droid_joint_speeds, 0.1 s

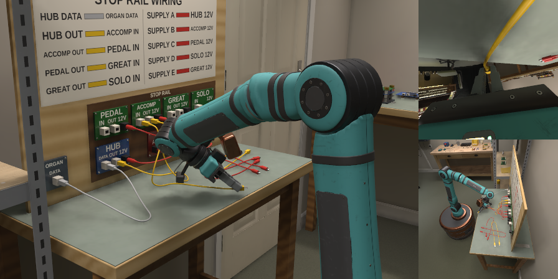R joints 22 4 111 -42 94 128, 493 -334 893, -60 -48 -64, 62 -78 0, 12. Base. Camera -80 788 1374, 49 -83 -27, -86 -51 1

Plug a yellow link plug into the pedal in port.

[-0.13, -0.24, 0.03, -0.12, -0.13, -0.41, 0.99, 0.000, 0.000, 0.00]
